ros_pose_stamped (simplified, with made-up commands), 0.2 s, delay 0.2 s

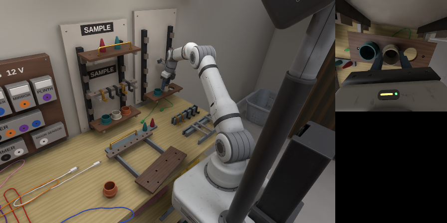R 738 -272 162, 18 5 -98, 29 -96 1, 45. Base. Camera -169 586 793, 59 -59 -55, -67 -74 8
pose: {position: {x: 0.7377, y: -0.2720, z: 0.1619}, orientation: {x: -0.985, y: -0.147, z: -0.095, w: 0.012}}
gripper: {position: 0.0447}
base: {forward: 0.0000, left: 0.0000, turn_left: 0.000}

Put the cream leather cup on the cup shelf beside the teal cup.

pose: {position: {x: 0.7380, y: -0.2723, z: 0.1470}, orientation: {x: -0.985, y: -0.145, z: -0.097, w: 0.011}}
gripper: {position: 0.0406}
base: {forward: 0.0000, left: 0.0000, turn_left: -0.001}
